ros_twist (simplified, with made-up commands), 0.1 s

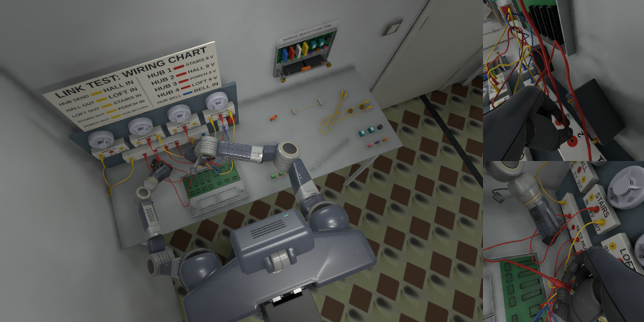R 537 128 218, -12 -12 -98, 70 70 -17, 0, tips 18 35 106, 19 55 108, 6 45 63, -10 43 56, -22 42 51. L 659 317 86, 91 9 -40, 2 97 26, 0, tips 15 -39 125, 16 -55 126, 7 -45 64, -10 -42 57, -22 -41 52. Base. Camera 17 76 1474, 34 -10 -93, -34 -94 -3

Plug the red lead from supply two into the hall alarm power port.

right_twist: {linear: {x: 0.000, y: 0.000, z: 0.000}, angular: {x: 0.00, y: 0.00, z: 0.00}}
right_gripper: {position: 0.000}
right_thumb: {thumb_x: 0.000, thumb_y: 0.000, thumb_z: 0.000}
right_index: {index_x: 0.000, index_y: 0.000, index_z: 0.000}
right_middle: {middle_x: 0.000, middle_y: 0.000, middle_z: 0.000}
right_ring: {ring_x: 0.000, ring_y: 0.000, ring_z: 0.000}
right_little: {little_x: 0.000, little_y: 0.000, little_z: 0.000}
left_twist: {linear: {x: 0.000, y: 0.000, z: 0.000}, angular: {x: 0.00, y: 0.00, z: 0.00}}
left_gripper: {position: 0.000}
left_thumb: {thumb_x: 0.000, thumb_y: 0.000, thumb_z: 0.000}
left_index: {index_x: 0.000, index_y: 0.000, index_z: 0.000}
left_middle: {middle_x: 0.000, middle_y: 0.000, middle_z: 0.000}
left_ring: {ring_x: 0.000, ring_y: 0.000, ring_z: 0.000}
left_little: {little_x: 0.000, little_y: 0.000, little_z: 0.000}
cmd_vel: {linear: {x: 0.000, y: 0.000}, angular: {z: 0.00}}
